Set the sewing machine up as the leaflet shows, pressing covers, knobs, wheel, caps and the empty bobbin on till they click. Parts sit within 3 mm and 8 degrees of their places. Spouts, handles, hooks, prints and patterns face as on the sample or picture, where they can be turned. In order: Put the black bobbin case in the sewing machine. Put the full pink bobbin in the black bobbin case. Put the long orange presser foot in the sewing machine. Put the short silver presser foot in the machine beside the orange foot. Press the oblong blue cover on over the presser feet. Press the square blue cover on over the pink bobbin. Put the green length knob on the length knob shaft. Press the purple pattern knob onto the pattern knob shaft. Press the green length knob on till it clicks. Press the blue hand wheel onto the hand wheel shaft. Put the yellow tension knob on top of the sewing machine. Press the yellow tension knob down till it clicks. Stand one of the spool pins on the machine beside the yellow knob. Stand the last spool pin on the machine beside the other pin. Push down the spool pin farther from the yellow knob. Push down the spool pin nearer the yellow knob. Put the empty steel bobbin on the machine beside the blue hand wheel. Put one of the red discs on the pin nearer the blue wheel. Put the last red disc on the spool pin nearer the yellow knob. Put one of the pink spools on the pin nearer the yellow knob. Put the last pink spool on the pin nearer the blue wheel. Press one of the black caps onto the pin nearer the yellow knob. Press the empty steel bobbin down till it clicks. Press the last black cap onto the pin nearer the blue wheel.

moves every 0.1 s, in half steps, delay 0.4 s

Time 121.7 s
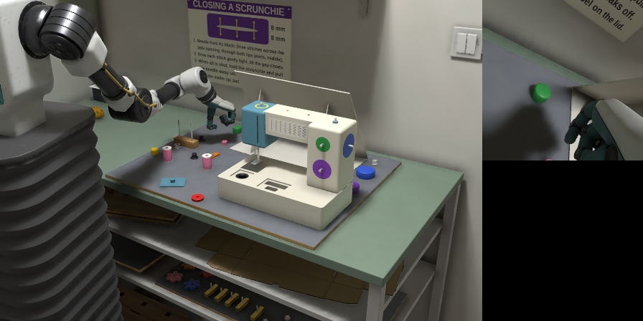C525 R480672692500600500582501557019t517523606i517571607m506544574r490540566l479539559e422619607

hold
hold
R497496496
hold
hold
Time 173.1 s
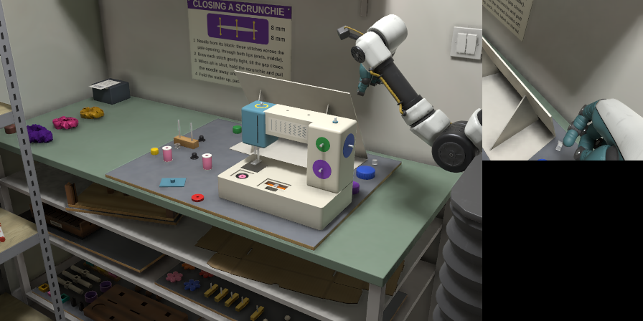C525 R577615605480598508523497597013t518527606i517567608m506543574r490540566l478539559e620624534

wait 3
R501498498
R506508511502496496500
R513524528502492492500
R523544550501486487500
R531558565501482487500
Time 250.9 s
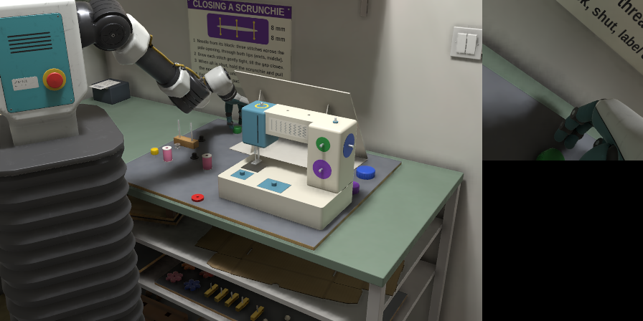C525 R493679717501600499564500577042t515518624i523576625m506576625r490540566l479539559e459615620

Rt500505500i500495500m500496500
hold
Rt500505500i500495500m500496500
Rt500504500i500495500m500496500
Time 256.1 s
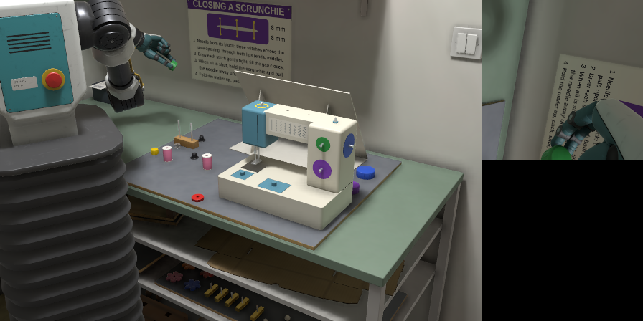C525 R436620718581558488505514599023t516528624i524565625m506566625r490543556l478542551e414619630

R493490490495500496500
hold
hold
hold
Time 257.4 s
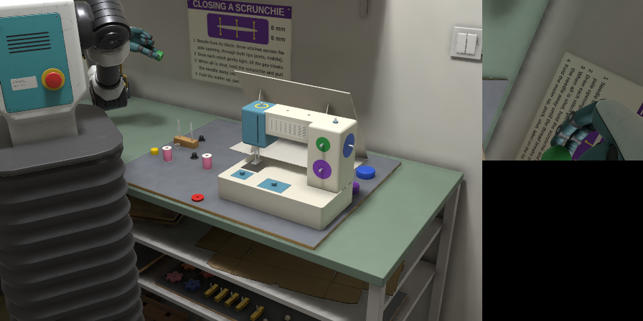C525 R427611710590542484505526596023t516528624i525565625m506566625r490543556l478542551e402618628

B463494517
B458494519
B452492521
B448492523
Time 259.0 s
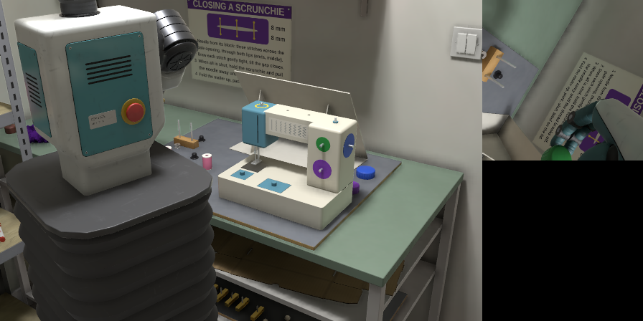C525 R438611655591542507481526595023t516528624i525565625m506566625r490543556l478542551e434618571

B422486536
B423487535
B424487535
Rt502526491i497484495 B424487534
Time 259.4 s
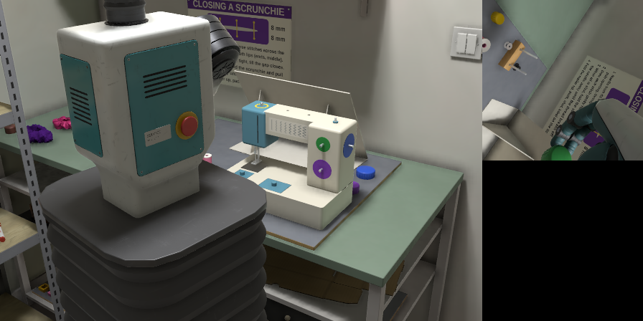C525 R445611635590542516472526592023t516528624i525565625m506566625r490543556l478542551e450618550

B426487533
B428488533
B432489531
B434489530
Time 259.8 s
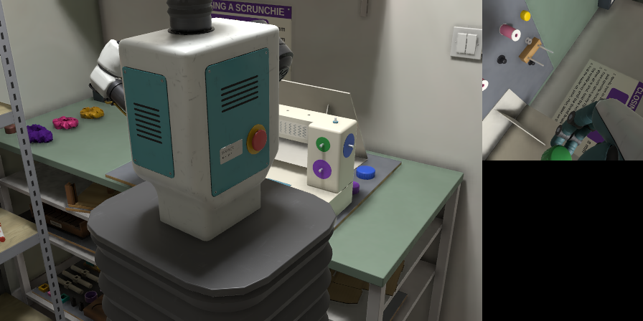C525 R456611615587542525463526589023t516528624i525565625m506566625r490543556l478542551e469618531

B437489528
B441490527
B444491526
B449492524
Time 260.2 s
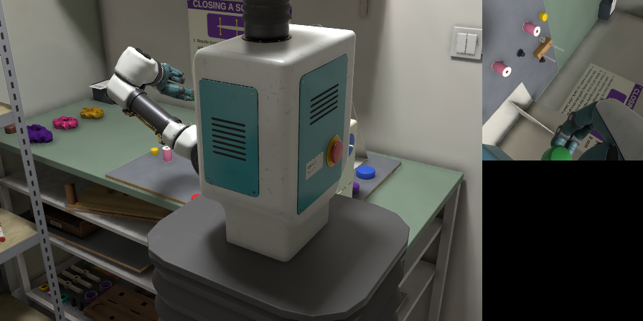C525 R467611597585542533454526585023t515528624i524565625m506566625r490543556l478542551e487618515

B454492521
B458493519
B463494517
B467495515
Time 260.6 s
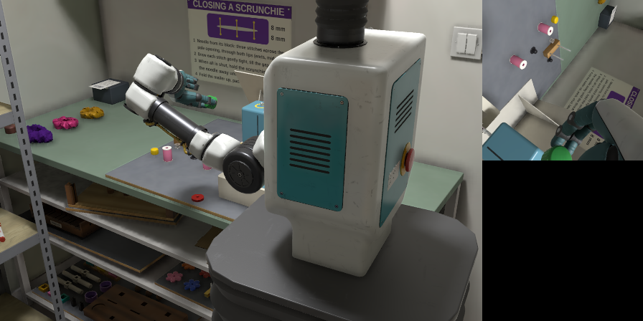C525 R478611583582542539448526581023t515528624i524565625m506566625r490543556l478542551e504618503

B472496512
B478497510
B484498508
B489498505
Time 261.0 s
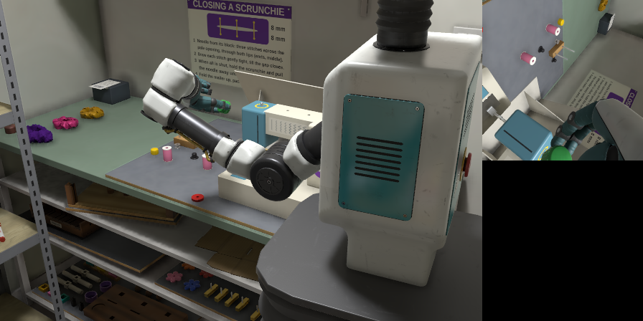C525 R486611574579542544443526578023t515528624i524565625m506566625r490543556l478542551e517618495

hold
B497499502
B494497504
B488493507
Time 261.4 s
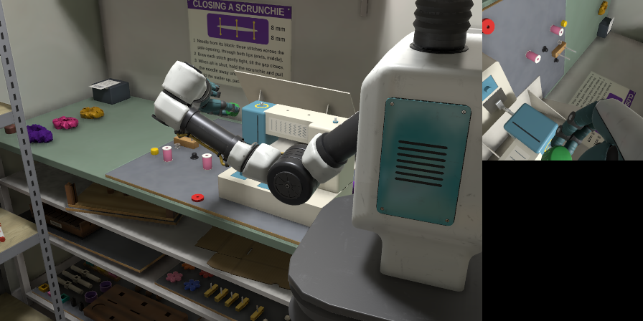C525 R491611568578542547441525576023t515528624i524565625m506566625r490543556l478542551e525618491

B482489509
B476486513
B471483516
B466480519
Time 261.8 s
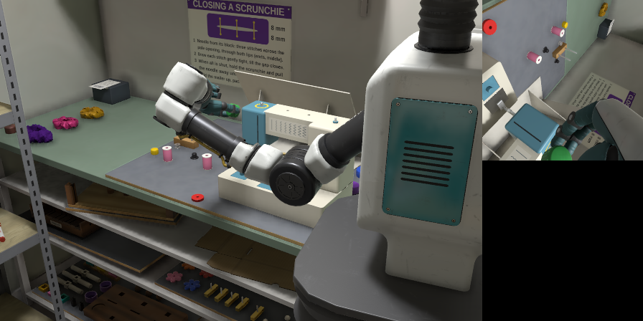C525 R490611568578542547440526576023t515528624i524565625m506566625r490543556l478542551e526618491

B461477521
B458475523
B455472525
B453471526
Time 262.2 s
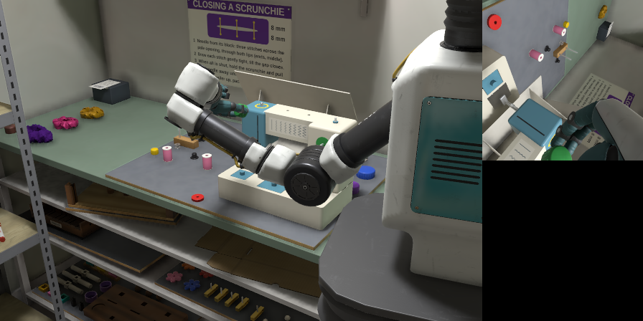C525 R497611567576542550438526574023t515528624i524565625m506566625r490543556l478542551e534618491

Rt504527491i497484494 B451470527
B451470528
B450469528
B451470527
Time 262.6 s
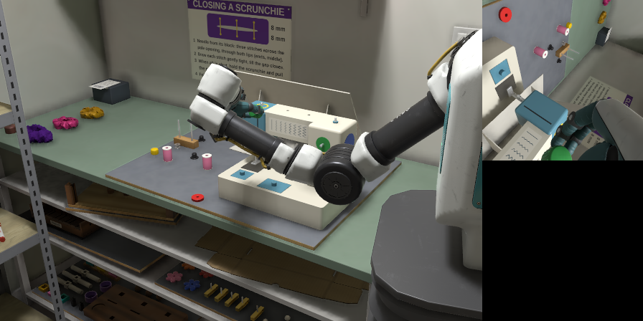C525 R506611565573542554433526570023t515528624i524565625m506566625r490543556l478542551e549618491

B452471527
B453471526
B456473525
B460475523
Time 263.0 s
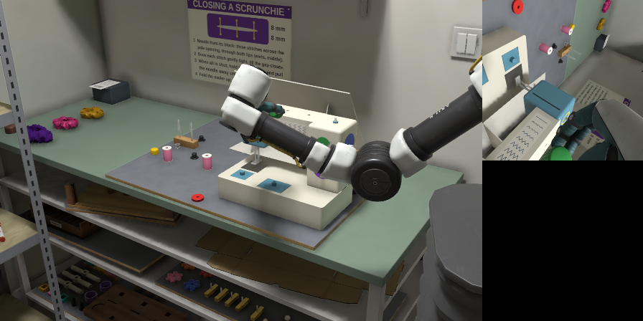C525 R519611564568542560428526564023t516527624i524565625m506566624r490543556l478542551e566618494

Rt503528490m500489496 B463478521
B467480518
B472483515
B477486513
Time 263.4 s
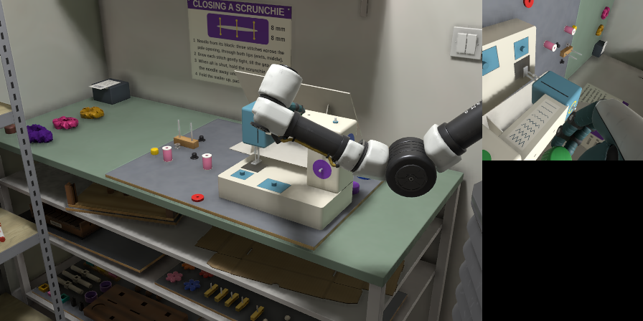C525 R530611564564542565423526559023t516527624i524565625m506566624r490543556l478542551e583618497

B482490510
B488494506
B495497502
hold
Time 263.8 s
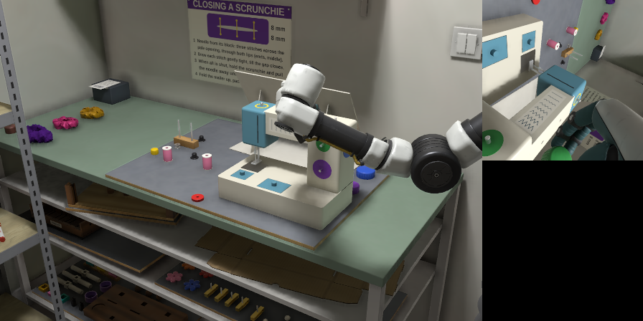C525 R539611564560542568420526555023t515527624i524565625m506566624r490543556l478542551e595618500

hold
hold
hold
hold
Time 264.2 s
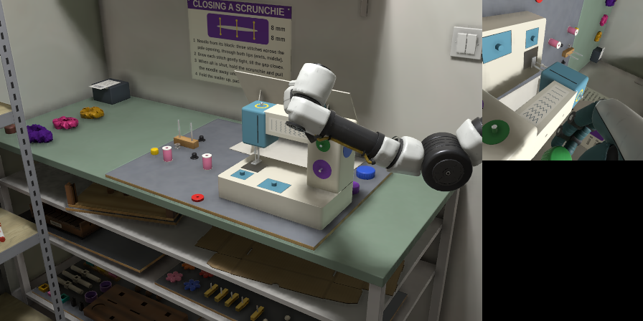C525 R542611564559542569419525553023t515527624i524565625m506566624r490543556l478542551e599618502

hold
hold
hold
hold
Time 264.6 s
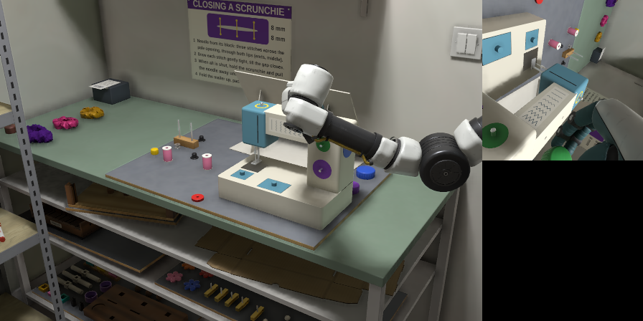C525 R541611564559542569419526553023t515527624i524565625m506566624r490543556l478542551e599618502

hold
hold
hold
hold
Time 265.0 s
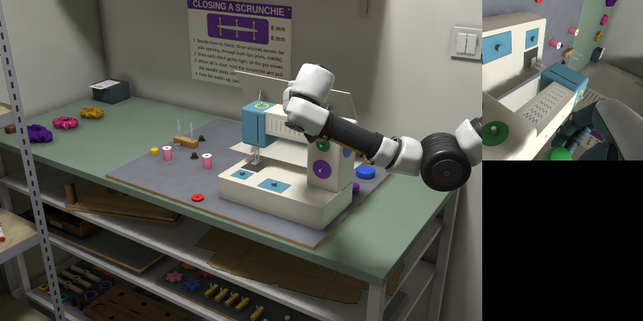C525 R542611564559542569419526553023t515527624i524565625m506566624r490543556l478542551e599618502

hold
hold
hold
hold
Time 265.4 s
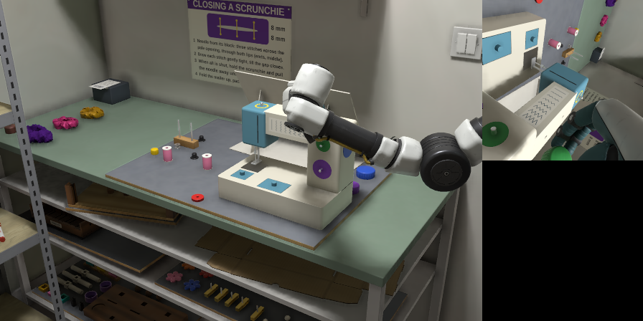C525 R541611564559542569419526553023t515527624i524565625m506566624r490543556l478542551e599618502

hold
hold
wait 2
R500508496506500496500
R499524493511500492500
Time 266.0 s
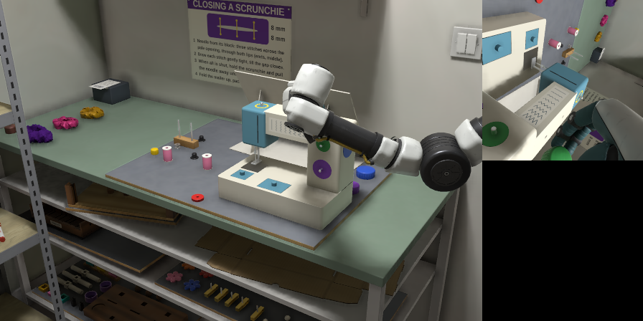C525 R541611564559542569419526553023t515527624i524565625m506566624r490543556l478542551e599618502

R495546487518498486500
R492558483523496484500
R493570477526494481500
R496574476529494480500
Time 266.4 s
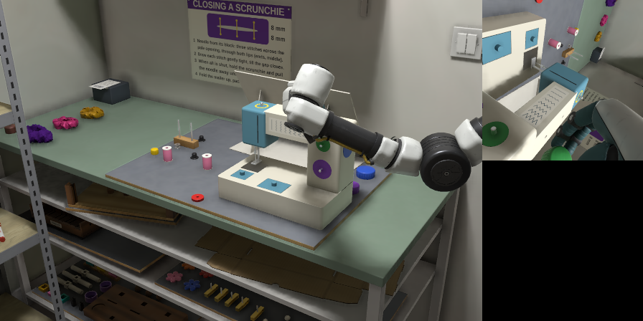C525 R541611564559541570419526553023t515527624i524565625m506566624r490543556l478542551e599618502

R501574478529494480500
R503568479528492482500
R506552483522492486500
R507536486515494492500
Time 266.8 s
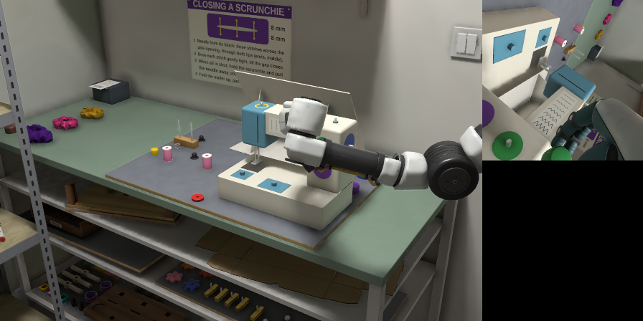C525 R540622562561525575421526555023t515527624i524565625m506566624r490543556l478542551e602622498

R506516492509496495500
hold
hold
hold
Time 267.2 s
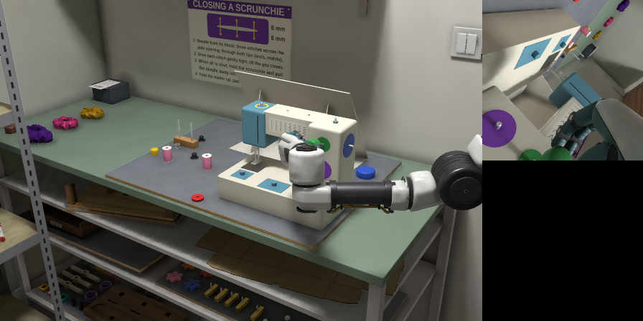C525 R540634558559504581421526556023t515527624i524565625m506566624r490543556l478542551e607625494

hold
Rm500490497
hold
R503494499
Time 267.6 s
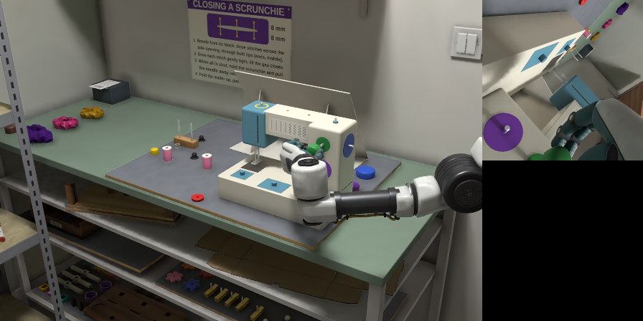C525 R540637558558500582421526556023t515527624i524565625m506566624r490543556l478542551e608626494

hold
hold
hold
hold
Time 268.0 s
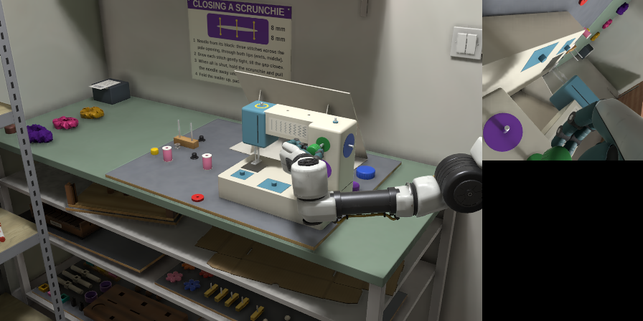C525 R540637558558500582421526556023t515527624i524565625m506566625r490543556l478542551e608626494

hold
hold
hold
R512498512500502500500
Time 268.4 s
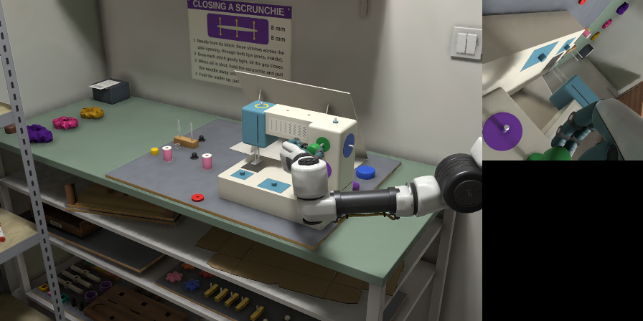C525 R540636558558500582421526556023t515527624i524565625m506566625r490543556l478542551e608626494

R523498526t503529489m500489495
R527498532i497484494
R525498527
R521496521
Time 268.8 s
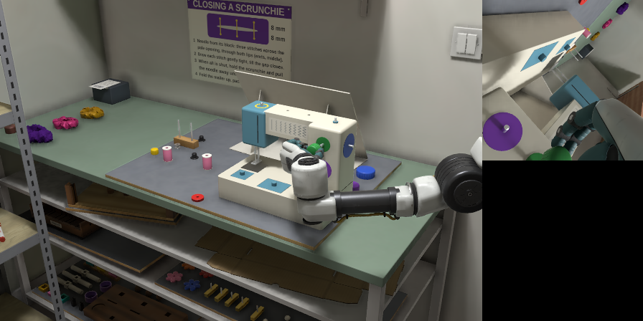C525 R540636558558500582421526556023t515527624i524565625m506566625r490543556l478542551e608626494

R518496519
R516496518
R517496517
R515496516
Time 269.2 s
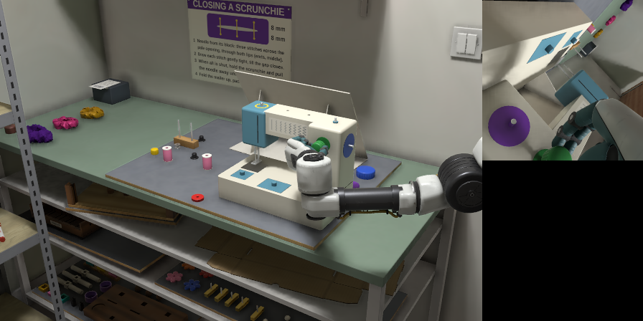C525 R544637563558500581422526556023t515528624i523565625m506566625r490543556l478542551e611628497

R512498512
hold
hold
hold
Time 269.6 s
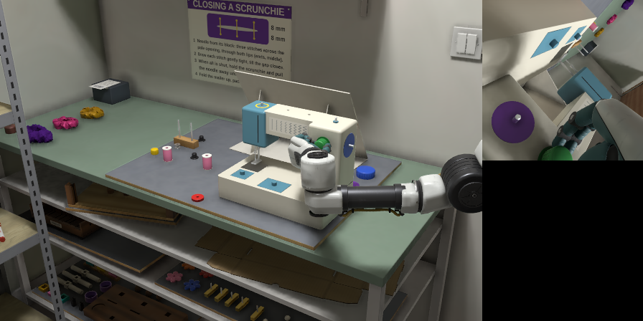C525 R546636566558500581421526556023t515528624i523565625m506566624r490543556l478542551e613629499

hold
R504500500
R504500497t507529489i499485495m500488496
R500500496
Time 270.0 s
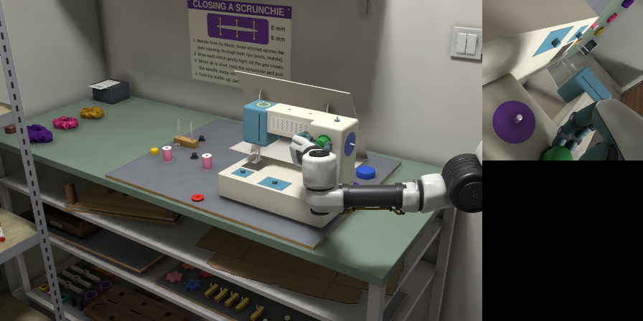C525 R547636567558500581421525556023t513528624i522565625m506567624r490543556l478542551e614629500

R502500496
hold
R506498501
Ri497484495
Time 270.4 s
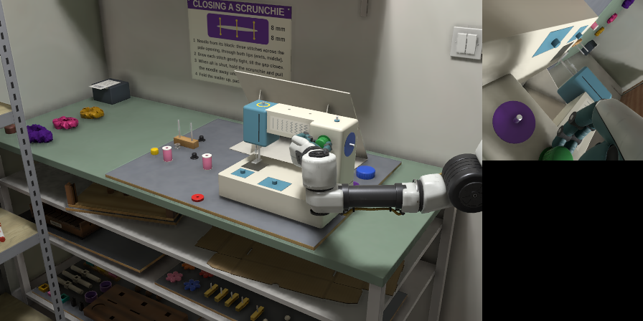C525 R547636566558500581421526556023t513528624i523565625m506567624r490543556l478542551e614629500

hold
hold
hold
R503498499
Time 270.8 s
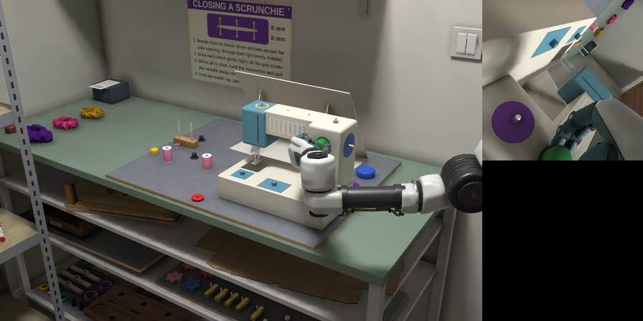C525 R546637566558500581421526556023t515528624i524565625m506567624r490543556l478542551e613629499

R500498496
hold
R502496496
hold
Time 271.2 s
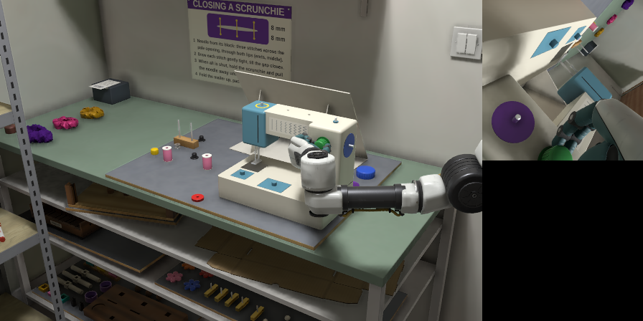C525 R546637566558500581421526556023t515528624i523566625m506567625r490543556l478542551e613629499

hold
hold
hold
R502498496
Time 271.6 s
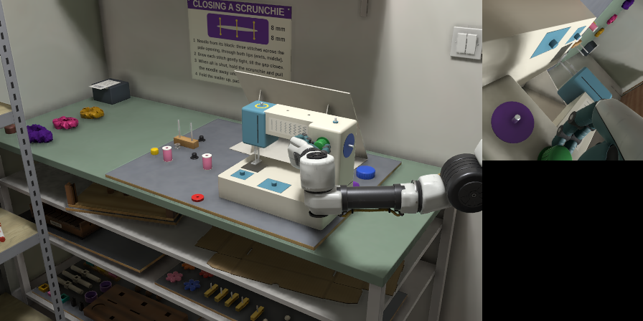C525 R546637565558500581421526556023t516528624i523566625m506567625r490543556l478542551e612629499

R500498496
hold
hold
hold
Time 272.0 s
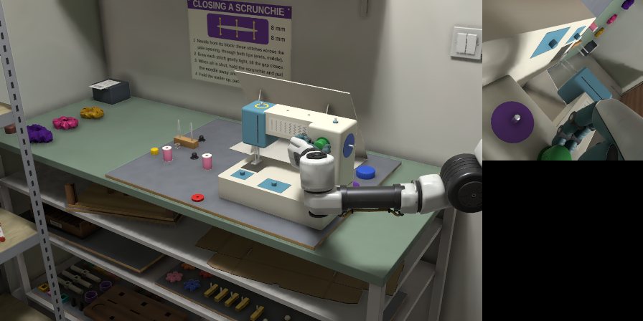C525 R546637565558500581422526556023t516528624i523566625m506567625r490543556l478542551e612629499

hold
R500496496
R495496487
R489496477
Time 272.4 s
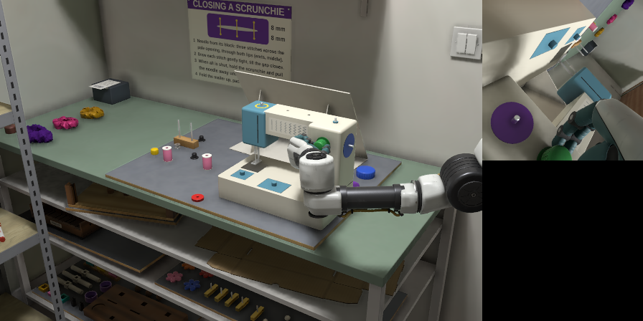C525 R545637565558500581422526557023t516528624i523566625m506567625r490543556l478542551e612628498

R484496473t503528490
R486496474
R491494482
hold
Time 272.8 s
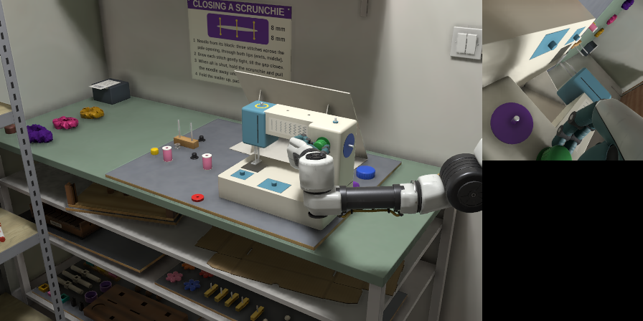C525 R545637564558500581422526556023t516528624i523566625m506567625r490543556l478542551e612628498

hold
hold
hold
hold
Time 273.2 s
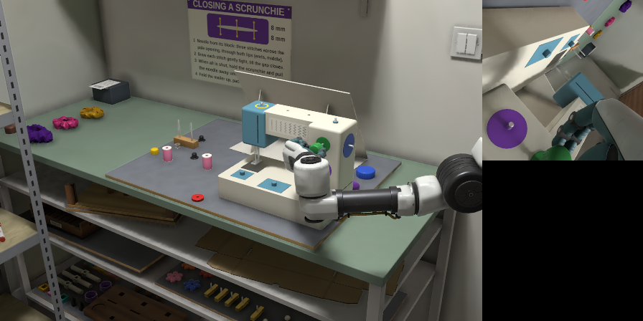C525 R542637560558500581422526556023t516528624i523566625m506567625r490543556l478542551e609627495

R501498498
hold
hold
hold
